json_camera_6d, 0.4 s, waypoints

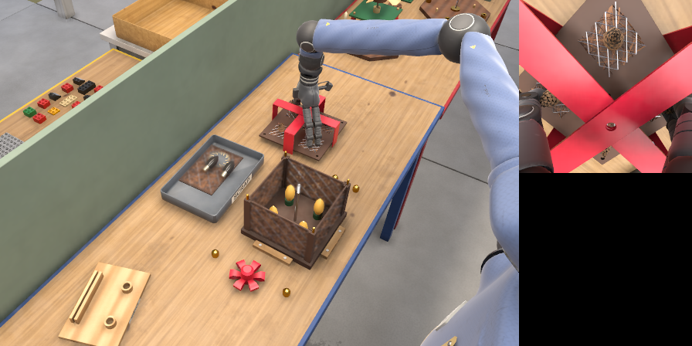R 154 -170 1732, -2 70 72, 25 70 -67, 152, tips 0 -99 172, 15 98 173, -15 100 172. Base. Camera 1161, 2 -70 -72
{"arm": {"position": [0.154, -0.170, 1.732], "rotation": [0.967, -0.168, 0.192, 0.254, 0.696, -0.671], "gripper": 0.152, "thumb": [0.000, -0.099, 0.172], "index": [0.015, 0.098, 0.173], "middle": [-0.015, 0.100, 0.172]}, "base": [0.000, 0.000, 0.000]}

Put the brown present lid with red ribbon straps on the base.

{"arm": {"position": [0.155, -0.203, 1.698], "rotation": [0.967, -0.168, 0.192, 0.255, 0.695, -0.672], "gripper": 0.152, "thumb": [0.000, -0.076, 0.180], "index": [0.015, 0.079, 0.180], "middle": [-0.015, 0.079, 0.180]}, "base": [0.000, 0.000, 0.000]}
